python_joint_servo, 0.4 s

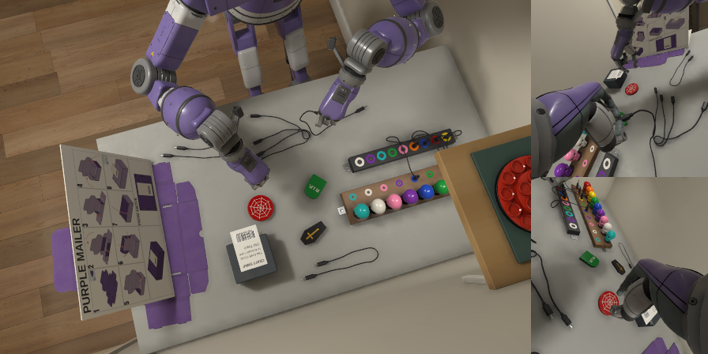R joints 35 46 -6 118 53 -82 -8, 463 -271 149, 2 -11 -99, 84 53 -4, 12, tips 15 28 124, 15 66 126, 7 43 74, -10 40 66. L joints 67 27 -53 127 46 -84 24, 397 -33 192, 2 -6 -100, -62 78 -6, 0, tips 18 -36 107, 19 -56 107, 7 -45 63, -11 -43 55. Torso joints 468. Base. Camera 703 -345 1181, -21 10 -97, 39 92 1
right.servo_j([0.619, 0.811, -0.105, 2.056, 0.928, -1.433, -0.135])
right.gripper.move(0.012)
right.move_thumb(0.015, 0.028, 0.124)
right.move_index(0.015, 0.066, 0.126)
right.move_middle(0.007, 0.043, 0.074)
right.move_ring(-0.010, 0.040, 0.066)
left.servo_j([1.162, 0.475, -0.927, 2.224, 0.801, -1.463, 0.423])
left.gripper.move(0.000)
left.move_thumb(0.018, -0.036, 0.107)
left.move_index(0.019, -0.056, 0.107)
left.move_middle(0.007, -0.045, 0.063)
left.move_ring(-0.011, -0.043, 0.055)
torso.move(0.468)
base.move(0.000, 0.000, 0.000)

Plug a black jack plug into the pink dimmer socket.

right.servo_j([0.708, 0.911, -0.057, 1.919, 1.125, -1.459, -0.367])
right.move_thumb(0.015, 0.028, 0.125)
right.move_index(0.014, 0.066, 0.125)
right.move_middle(0.007, 0.044, 0.074)
right.move_ring(-0.010, 0.041, 0.066)
left.servo_j([1.091, 0.369, -1.046, 2.141, 0.620, -1.402, 0.446])
left.move_thumb(0.019, -0.045, 0.102)
left.move_index(0.021, -0.047, 0.102)
